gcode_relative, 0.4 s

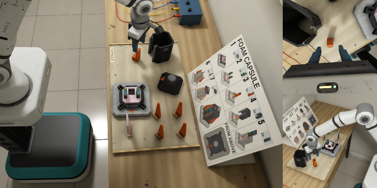R 573 192 120, 0 0 -100, -52 -85 0, 53. Base. Camera 531 -489 911, 5 48 -87, 100 -3 4

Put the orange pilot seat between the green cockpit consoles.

G91 G1 X-0.5 Y-0.3 Z-36.8
